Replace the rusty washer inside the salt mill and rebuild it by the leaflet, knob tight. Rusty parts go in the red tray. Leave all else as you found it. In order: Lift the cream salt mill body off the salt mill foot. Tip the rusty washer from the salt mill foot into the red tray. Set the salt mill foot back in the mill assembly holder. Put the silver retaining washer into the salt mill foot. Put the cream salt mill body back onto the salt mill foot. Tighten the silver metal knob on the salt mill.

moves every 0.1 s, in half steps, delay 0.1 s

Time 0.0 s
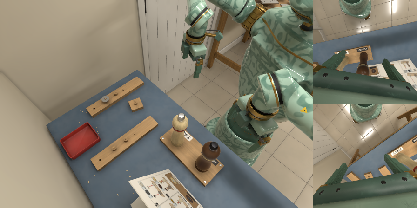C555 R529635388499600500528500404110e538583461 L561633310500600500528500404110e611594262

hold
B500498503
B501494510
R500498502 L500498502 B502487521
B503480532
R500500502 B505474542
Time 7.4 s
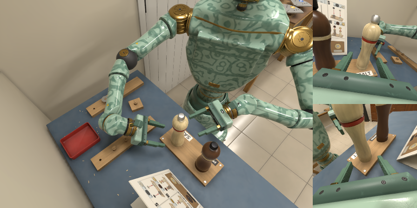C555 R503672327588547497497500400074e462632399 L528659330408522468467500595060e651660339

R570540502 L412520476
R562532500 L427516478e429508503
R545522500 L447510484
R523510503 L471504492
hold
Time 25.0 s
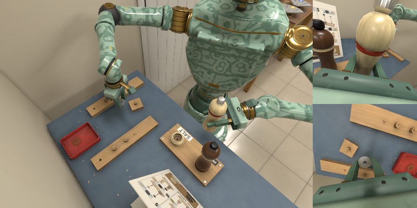C555 R457663363499600500460500408037e446603434 L540649333403522489489500599041e665641334

R615490429498542499500
R613494430498542500500
R614498427498542500500
R616504427500542498500
R615508429500542498500
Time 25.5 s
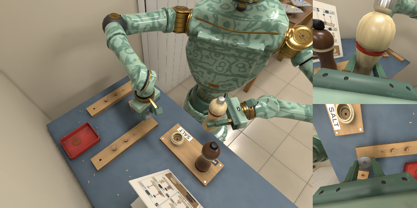C555 R487661344499600500429500430037e456601409 L540649333403522489489500599041e665641334

R604516436498538500500
R592522445498532500500
R569526461498522499500
R544524477498512499500
R520516489
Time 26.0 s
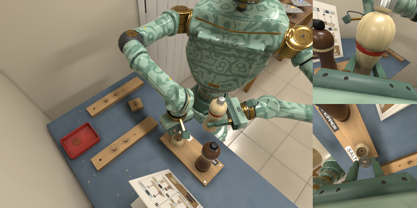C555 R513666329500600501411500455037e472605388 L540649333403522489489500599041e665641334

R505506497498502500500
hold
R500498502
R500500502
R500508500
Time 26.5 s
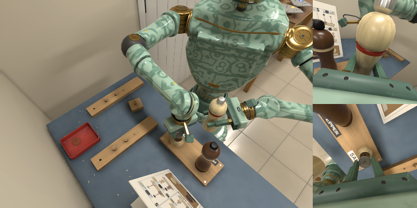C555 R515668327500600500410500457037e474607387 L540649333403522489489500599041e665641334

R498516499
R500520498
R500522498
R500522500
R500520502
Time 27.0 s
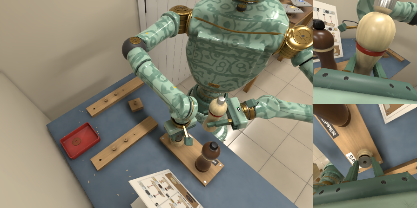C555 R515673326500600500410500457037e474609386 L540649333403522489489500599041e665641334

R500510502
hold
hold
R500500502500500500510
R500500502500500500509
hold
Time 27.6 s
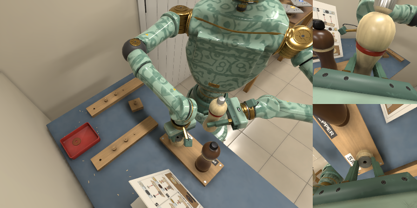C555 R515675326500600500410500457042e474611386 L540649333403522489489500599041e665641334

hold
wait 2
R495466497500506500500
R490432494500516500500
R476402485500538500500
R462388478500562500500 L496498501
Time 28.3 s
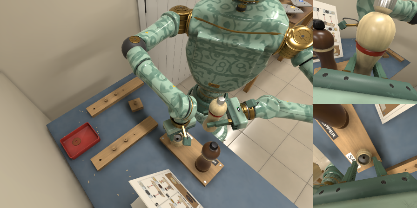C555 R514668326500600500407500462046e474607386 L540649333403522490489500599041e665641334

R452382470500578500500 L474498494500494500500
R449386469500584502500 L445498486500488500500
R454394470500576502500 L415500479500482500500
R461404476500562502500 L395502476500478500500
R476424485500540500500 L397508475500476500500
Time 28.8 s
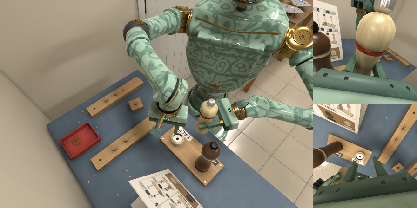C555 R503639318500600500404500528046e479592387 L529649330404522483482500598041e652647332

R488446495500520500500 L413516480500478500500
R496472499 L443522487500486502500
L468522493498492500500
L487514497498496500500
hold
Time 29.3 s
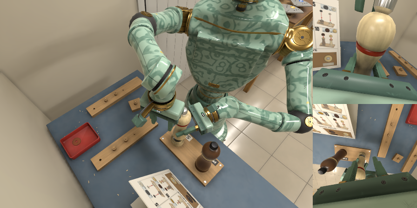C555 R499627316501600500411500546046e484586386 L510654325408522469468500595041e630657334

hold
hold
hold
L500514502
L499528502e502522518
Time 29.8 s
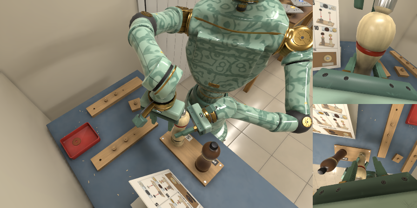C555 R499627316500600500411500545046e484586386 L509655324408522468467500594041e630657334

L499530502e500524518
L500524502e503516512
L502524501
L502522500
L500522502
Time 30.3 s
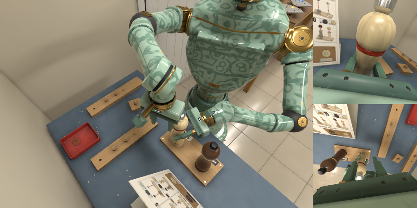C555 R499627316500600500411500545046e484586386 L509663325408522468467500595041e630662338

L500522502
R500500500 L500524500
hold
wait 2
L500514502
L500504502
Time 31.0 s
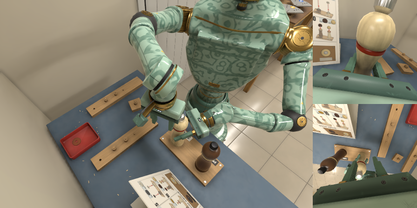C555 R499627317500600500411500545046e484586386 L509663325407520468467500595041e630663339

L500494502
L500486502
hold
hold
hold
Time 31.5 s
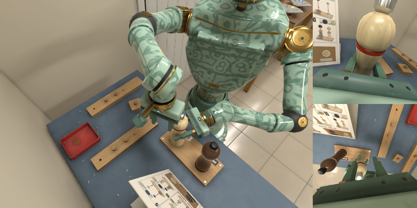C555 R499627316500600500411500545046e484586386 L509662325408522468467500594041e630662337

L500496500
R505500505
R527498518 L500500502
R549498534 L502504501
R566508544 L502506501
R570522545 L502506501
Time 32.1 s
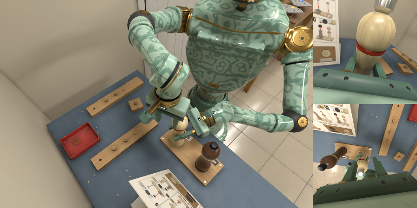C555 R504627320500600500411500545046e482586388 L509662324408522468467500595041e630662338

R551536533 L500504502
R527540518
R510526508
hold
hold
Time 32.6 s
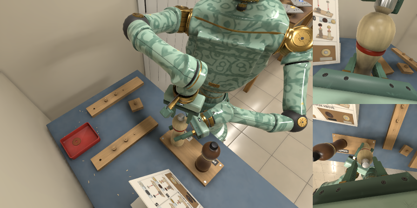C555 R515635326500600500411500545046e478589389 L509663325408522468467500594041e630662338

hold
R500500502
R500500502500500500460
R500500502500500500460
R500498502500500500469
hold
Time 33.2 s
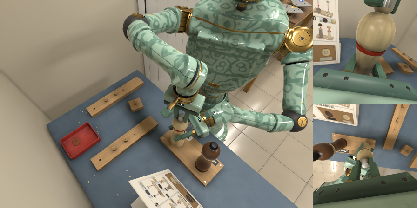C555 R515635327500600500411500545024e478590389 L509663325408521468467500594041e630663338

R500498500500506500500
R500498500500522500500
R500500502500534502500
R500500502500540502500
R500500502500542500500
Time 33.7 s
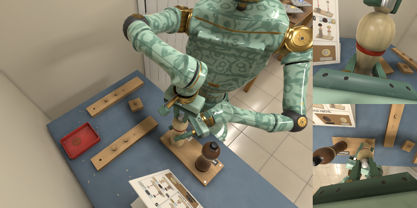C555 R515635326500600500418500557024e478590389 L509663325408522468467500594041e630662338

R500500500500542500500
R500500500500534500500
hold
R500498502500506500500
hold
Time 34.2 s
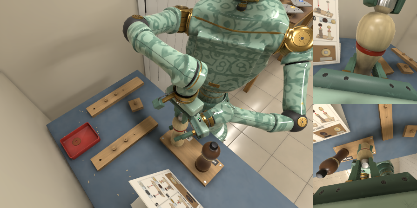C555 R515635327500600500438500578024e478591388 L509663325408521468467500594041e630663338

hold
R502498500500502500536 L500502500500500500539
hold
R500500502
hold
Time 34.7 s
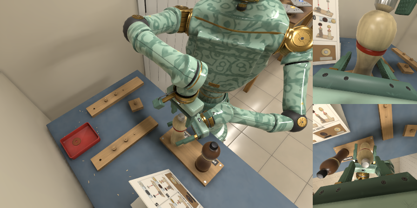C555 R515635326500600500439500579060e478591388 L509664324408522468467500594080e630663338

R500488502 L512494505
R500460500 L543488516
R502432500 L572482526
R502412501 L592476532
R500414502 L592476532
